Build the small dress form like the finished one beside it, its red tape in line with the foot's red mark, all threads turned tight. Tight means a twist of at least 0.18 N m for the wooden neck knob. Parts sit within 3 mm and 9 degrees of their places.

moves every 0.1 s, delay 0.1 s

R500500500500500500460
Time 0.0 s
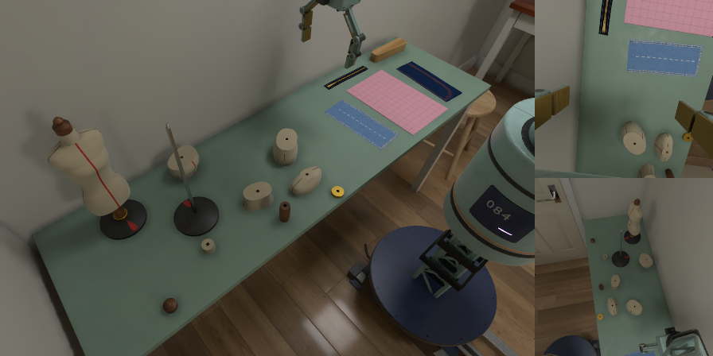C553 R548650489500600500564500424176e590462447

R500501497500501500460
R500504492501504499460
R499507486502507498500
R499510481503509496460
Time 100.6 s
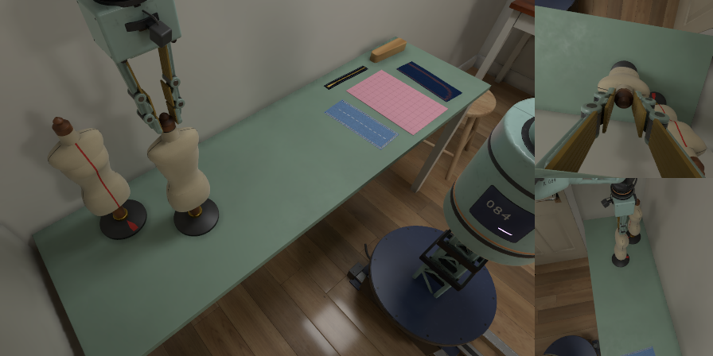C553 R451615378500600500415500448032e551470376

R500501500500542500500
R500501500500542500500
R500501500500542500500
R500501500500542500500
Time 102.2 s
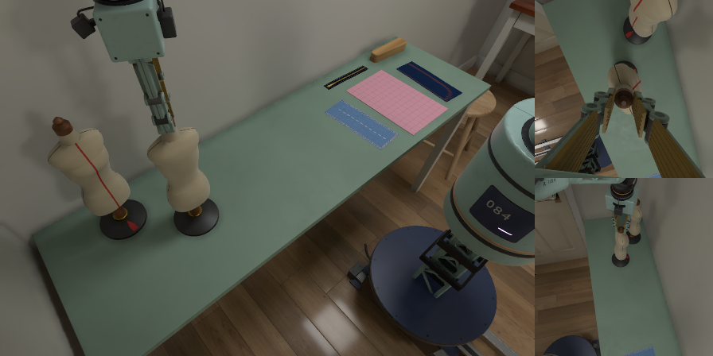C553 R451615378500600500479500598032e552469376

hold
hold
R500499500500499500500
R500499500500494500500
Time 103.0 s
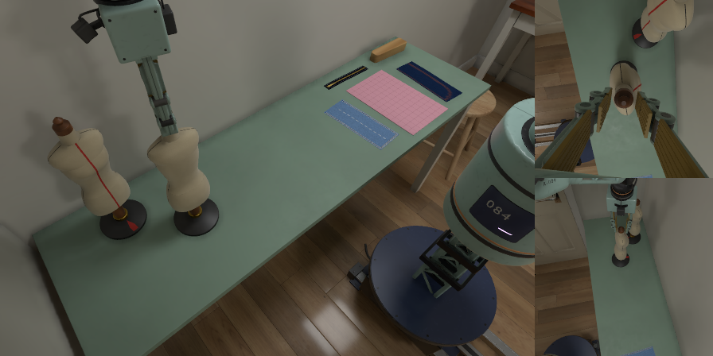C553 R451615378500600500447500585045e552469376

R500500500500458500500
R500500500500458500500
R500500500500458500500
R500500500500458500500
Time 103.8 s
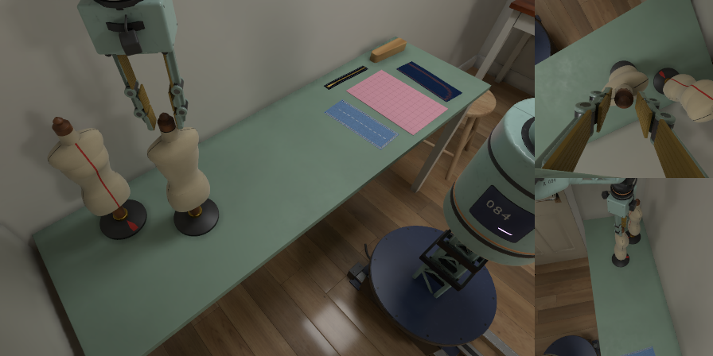C553 R451615378500600500403500477045e552469376

R500500500500458500500
R500500500500458500500
R500500500500458500500
R500500500500458500500
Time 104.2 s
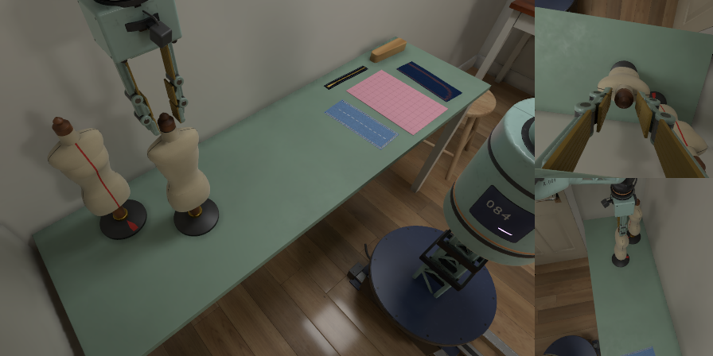C553 R451615378500600500434500425045e552469376

R500500500500458500500
R500500500500458500500
R500500500500458500500
R500500500500458500500
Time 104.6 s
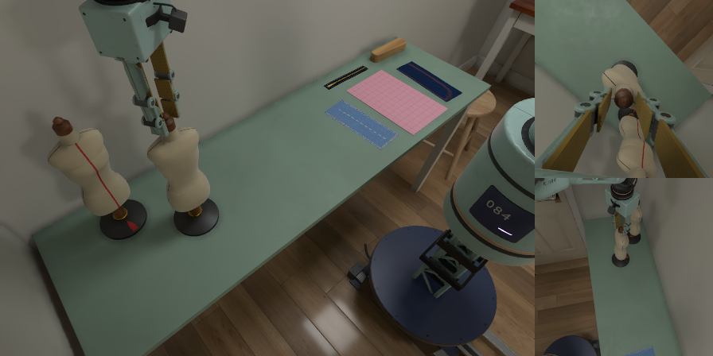C553 R451615378500600500490500400045e552469376

R500500500500458500500
R500500500500458500500
R500500500500458500500
R500500500500458500500
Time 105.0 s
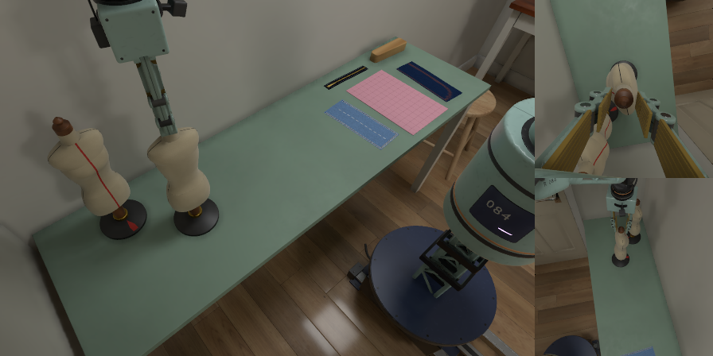C553 R451615378500600500550500413045e551470376

R500500500500458500500
R500500500500458500500
R500500500500457500500
R500500500500457500500
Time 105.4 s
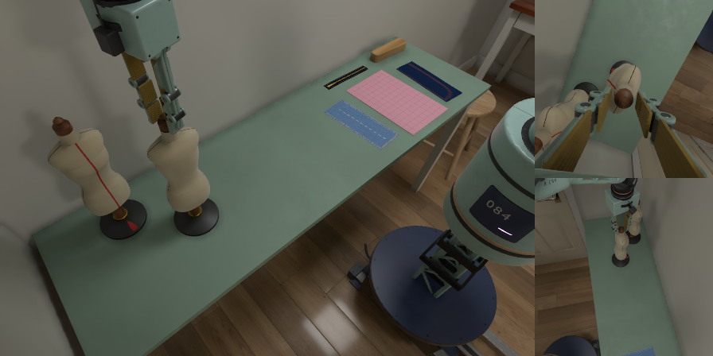C553 R451615378500600500591500459045e551470376

R500500500500458500500
R500500500500459500500
R500500500500458500500
R500500500500458500500
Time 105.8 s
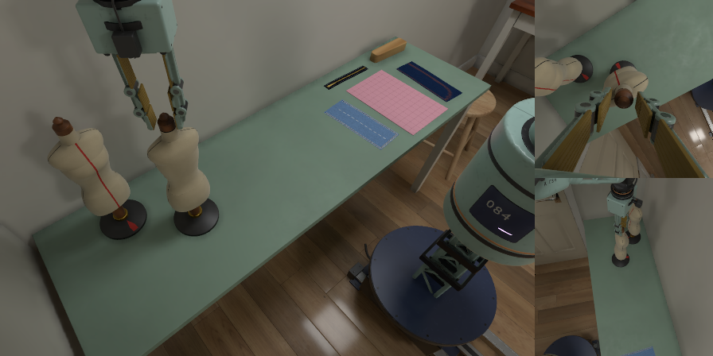C553 R451615378500600500598500519045e551470376

R500500500500458500500
R500500500500458500500
R500500500500457500500
R500500500500457500500
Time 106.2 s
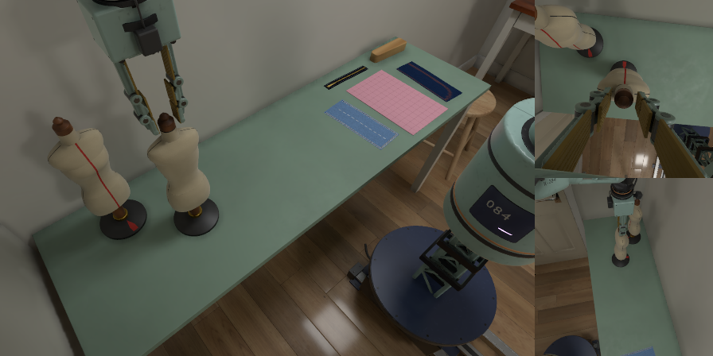C553 R451615378500600500568500573045e551470376

R500500500500458500500
R500500500499465500500
R500500500499481500500
R500500501500494500500
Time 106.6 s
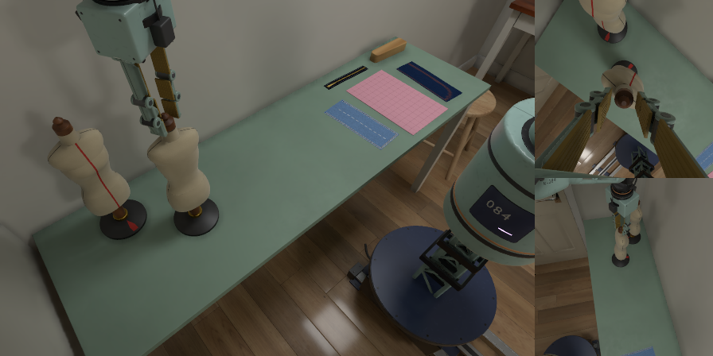C553 R450615378500600500526500596046e551470376

hold
hold
R500500500500501500474
hold
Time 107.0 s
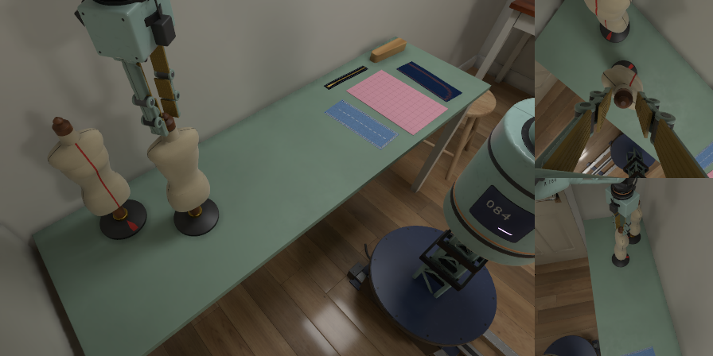C553 R451615378500600500526500596045e551470376

hold
hold
hold
hold
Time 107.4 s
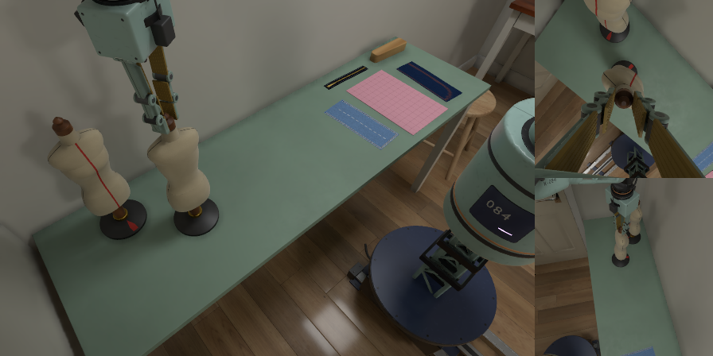C553 R450615378500600500526500596032e551470376

R500501500500503500500
R500501500500510500500
R500502500500519500500
R500502500500531500500
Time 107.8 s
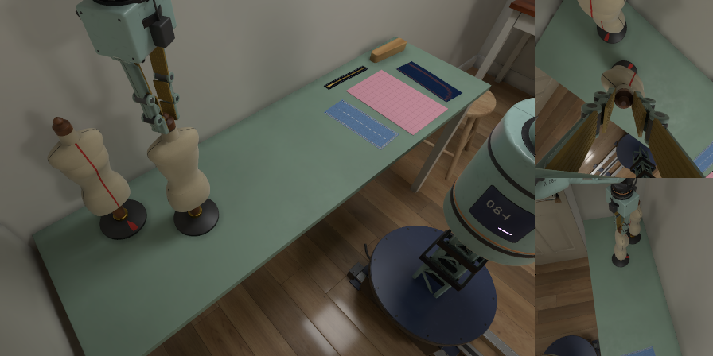C553 R450615378500600500540500592032e551470376

R500502500500539500500
R500502500500542500500
R500502500500543500500
R500502500500543500500
